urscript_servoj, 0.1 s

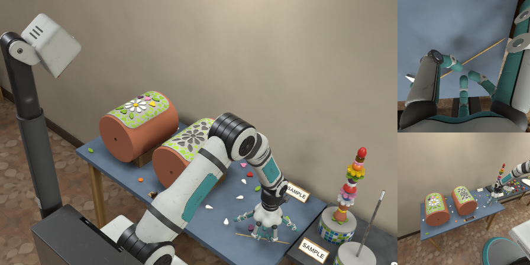R joints 6 48 101 1 32 145, 592 -50 30, 0 1 -100, -87 -49 0, 18, tips 0 -17 133, 113 -37 129, 10 13 133, -10 13 133, -109 -35 133. Torso joints 649. Base. Camera -403 -521 1298, 62 50 -61, 65 -76 4
servoj([0.0980, 0.8309, 1.7553, 0.0124, 0.5574, 2.5238])
rq_move(226)
set_thumb([0.000, -0.017, 0.133])
set_index([0.113, -0.037, 0.129])
set_middle([0.010, 0.013, 0.133])
set_ring([-0.010, 0.013, 0.133])
set_little([-0.109, -0.035, 0.133])
set_torso([0.649])
set_base([0.000, 0.000, 0.0000])

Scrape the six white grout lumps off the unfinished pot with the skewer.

servoj([0.0970, 0.8434, 1.7482, 0.0125, 0.5522, 2.5246])
rq_move(225)
set_index([0.112, -0.036, 0.129])
set_middle([0.010, 0.014, 0.132])
set_ring([-0.010, 0.014, 0.133])
set_little([-0.113, -0.036, 0.129])
set_base([0.000, 0.000, -0.0001])
